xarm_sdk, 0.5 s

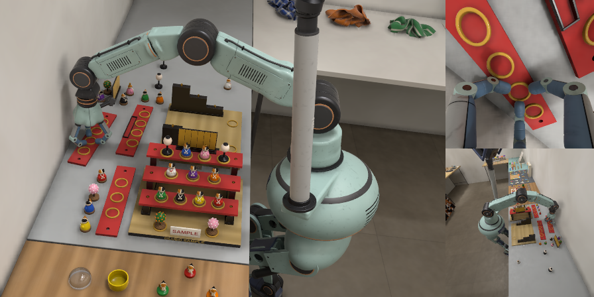R 560 288 747, -1 0 -100, -78 62 1, 31, tips 0 -24 132, 21 12 132, -19 11 132. Base. Camera -382 1190 1808, 36 -69 -63, -83 -54 11
arm.set_servo_cartesian([560.0, 288.0, 747.1, 179.6, -0.3, -128.3])
arm.set_gripper_position(187)
arm.move_thumb(0.0, -24.5, 132.0)
arm.move_index(20.8, 12.2, 131.9)
arm.move_middle(-19.5, 10.9, 131.9)
base.move(0.0, 0.0, 0.0)

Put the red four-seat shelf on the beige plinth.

arm.set_servo_cartesian([549.0, 278.2, 781.9, 179.5, -0.3, -127.8])
arm.set_gripper_position(98)
arm.move_thumb(0.0, -20.5, 130.2)
arm.move_index(15.5, 8.0, 129.0)
arm.move_middle(-14.4, 7.9, 128.9)
base.move(-0.1, 0.0, 0.0)
